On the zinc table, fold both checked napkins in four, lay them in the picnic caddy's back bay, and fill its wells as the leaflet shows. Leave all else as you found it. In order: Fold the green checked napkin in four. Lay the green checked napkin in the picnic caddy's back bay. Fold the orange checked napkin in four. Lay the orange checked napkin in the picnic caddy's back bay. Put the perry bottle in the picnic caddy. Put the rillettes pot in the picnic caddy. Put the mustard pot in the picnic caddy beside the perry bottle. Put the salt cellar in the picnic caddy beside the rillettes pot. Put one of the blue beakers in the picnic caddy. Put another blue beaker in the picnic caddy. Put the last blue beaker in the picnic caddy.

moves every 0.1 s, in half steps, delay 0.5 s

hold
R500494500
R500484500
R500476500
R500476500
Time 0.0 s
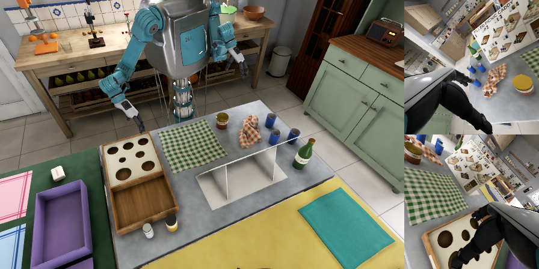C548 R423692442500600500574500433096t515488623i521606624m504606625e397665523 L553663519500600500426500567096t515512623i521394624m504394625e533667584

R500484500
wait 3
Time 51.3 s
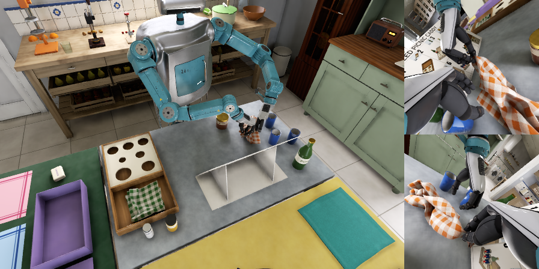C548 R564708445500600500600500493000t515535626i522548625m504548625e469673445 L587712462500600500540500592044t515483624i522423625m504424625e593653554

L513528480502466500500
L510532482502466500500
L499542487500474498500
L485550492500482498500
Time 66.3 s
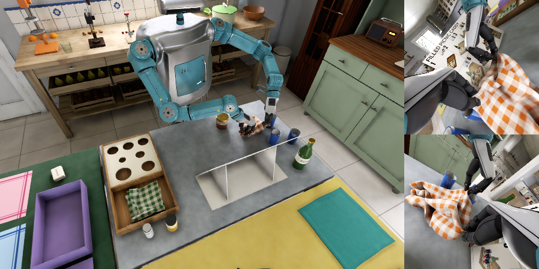C548 R564708445500600500600500493000t515535626i522548625m504548625e469673445 L595704460505599488519511598000t516464625i521449626m505452626e595651561

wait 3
R496478499494502499500 L500482500498500500500
R490454498489504495500 L502458499495500497500
R485428494481504492500 L505434497491500496500
R481412492478506489500 L503418495489500495500
R480402487476506488500 L500410492487498495500e512466511
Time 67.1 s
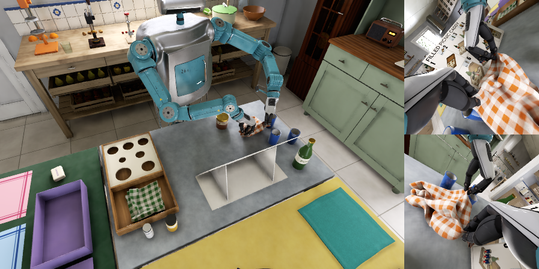C548 R564708445500600500600500493000t515535626i522548625m504548625e469673445 L595704460505599488519511598000t516464625i521449626m505452626e595651560

R478402478478504489500 L495410486485496492500
R476404470478502489500 L490410481485496492500
R474408463480502489500 L484412474483494492500
R473412457480500487500 L479414468481492492500
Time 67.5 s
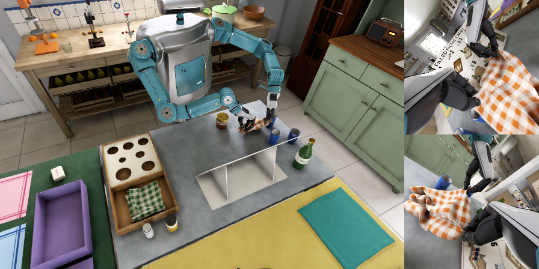C548 R562696444505599490599494491000t515535626i522548625m504548625e468672443 L595694460508598483519515597000t516464625i521449626m505452626e596648562

R473416448482500488500 L475416465482492490500
R473420447484498488500 L474420463484490490500
R475426449484498488500e476466463 L474424463481490492500
R481440459488498491500 L478440470485492492500
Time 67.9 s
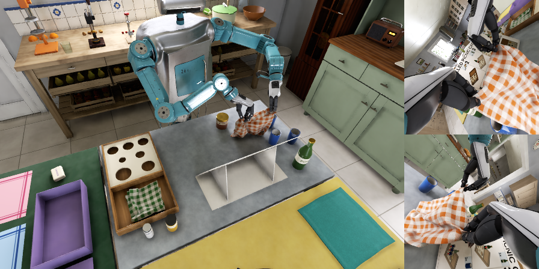C548 R557673437514595472598483490000t515535626i522548625m504548625e465666435 L594672455514595472517526595000t516464625i521449626m505452626e598641563

R486456472491500494500 L484456480489496493500
R493476486495500497500 L492476490495498497500
R497492495
hold
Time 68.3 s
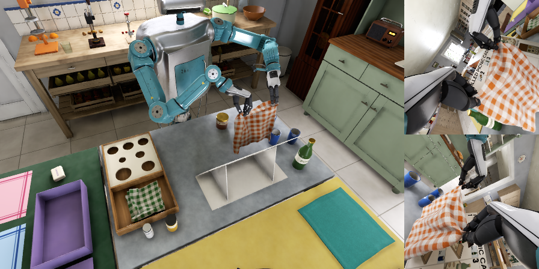C548 R552658427522590462596474493000t515535626i522548625m504548625e462662430 L589657448522590462513535593000t516464625i521449626m505452626e599640558

hold
hold
R500502500
hold
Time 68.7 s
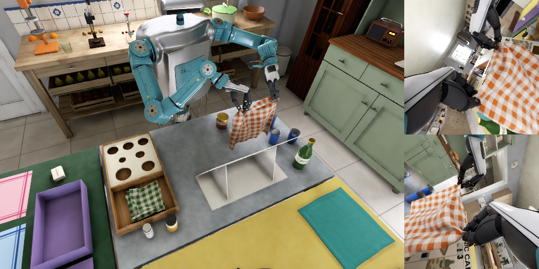C548 R550650422526587457595469496000t515535626i522548625m504548625e459657425 L586649444526587457512541590000t516464625i521449626m505452626e598639553

hold
B500499500
B496494497
B489485492
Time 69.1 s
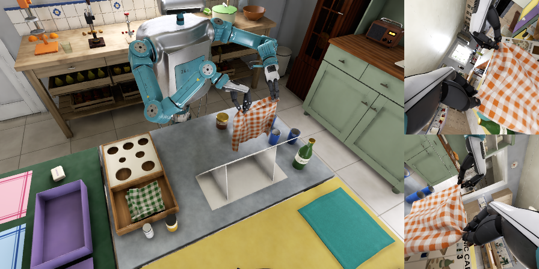C548 R549650422526587457595469496000t515535626i522548625m504548625e459657425 L587649444526587457512541590000t516464625i521449626m505452626e598639553

B482473487
B475462482
B470455478
B467453476
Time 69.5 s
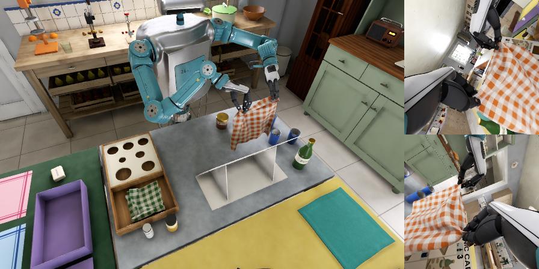C548 R549650422526587457595470496000t515535626i522548625m504548625e459657425 L586649444526587457512541590000t516464625i521449626m505452626e598639553

B468455477
B472460480
B478468484
B486479490
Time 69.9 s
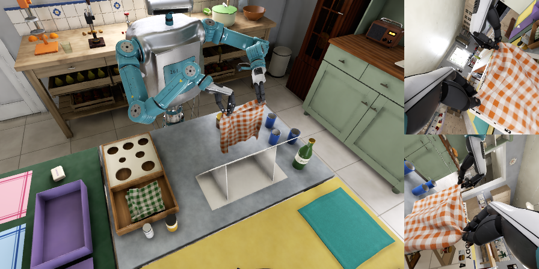C548 R524650415523587456595470490000t515535626i522548625m504548625e433657424 L562649436524587456517541590000t516464625i521449626m505452626e580639544

B494491496
hold
hold
hold
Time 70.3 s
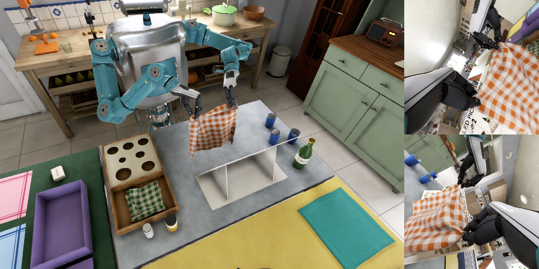C548 R496650411521587454594469485000t515535626i522548625m504548625e409657425 L535649430521586455522541589000t516464625i521449626m505452626e562639537

hold
hold
hold
hold
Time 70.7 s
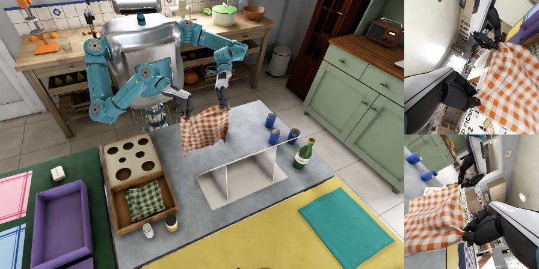C548 R491650411520587454594470484000t515535626i522548625m504548625e401657426 L531649429521587454523541588000t516464625i521449626m505452626e555639535

hold
hold
hold
hold
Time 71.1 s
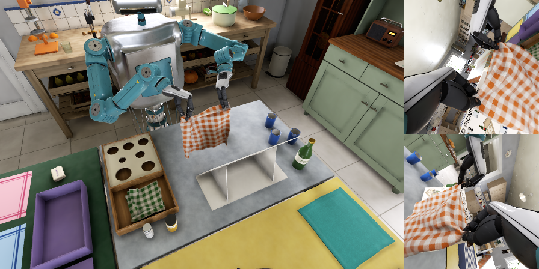C548 R491650411520587454594469484000t515535626i522548625m504548625e401657426 L530649429521587454523541588000t516464625i521449626m505452626e555639535

hold
hold
hold
hold
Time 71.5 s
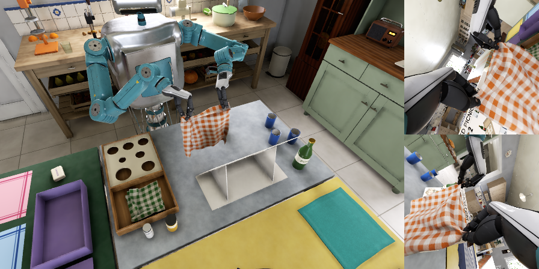C548 R490650411520587454594469484000t515535626i522548625m504548625e401657426 L530649429521587454523541588000t516464625i521449626m505452626e555639535

hold
hold
hold
hold
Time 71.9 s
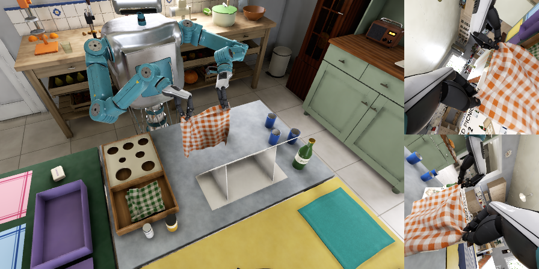C548 R490650411520587454594469484000t515535626i522548625m504548625e401657426 L530649429521587454523541588000t516464625i521449626m505452626e555639535

hold
hold
hold
hold
